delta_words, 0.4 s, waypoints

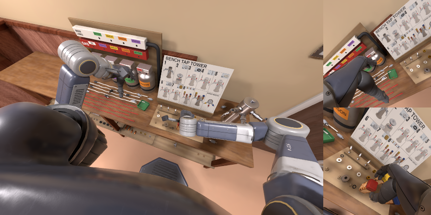R 122 608 278, 0 100 0, 28 0 96, 48, tips 15 15 124, 23 78 125, 6 78 125, -10 40 66, -21 39 60. L -161 378 358, 0 100 0, -33 0 -94, 96, tips 15 12 123, 21 -106 124, 4 -106 125, -13 -107 122, -28 -104 102. Base. Camera 1508, 0 85 53, 100 0 0

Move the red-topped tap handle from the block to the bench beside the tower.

R left 1 down 16 away 1 ccw 1 close 1t500500500i500500500m500499500r500501500l501499500 L right 0 tipaway 0 B500499500
